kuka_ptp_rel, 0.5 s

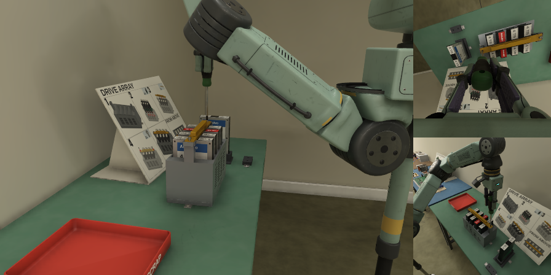R joints -19 123 66 85 56 109 114, 598 -266 330, 1 -6 -100, 25 97 -5, 31. Torso joints 608. Base. Camera 406 682 385, 19 -95 -27, -98 -20 1

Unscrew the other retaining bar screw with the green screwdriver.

PTP_REL {A1 -0.89, A2 -0.06, A3 -0.45, A4 0.84, A5 -0.57, A6 -0.19, A7 -64.41}
GRIP(1.0)
